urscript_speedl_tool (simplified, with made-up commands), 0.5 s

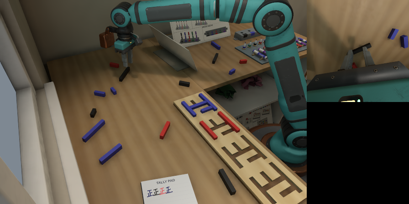R -124 556 925, 0 100 0, -50 0 -87, 30. Base. Camera 644, 0 66 75, 100 1 0

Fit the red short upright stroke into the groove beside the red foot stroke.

speedl(in_tool([-0.189, -0.073, 0.042, -0.01, 0.01, -0.24]), a=5)
rq_move(186)
set_base([0.000, 0.000, 0.000])
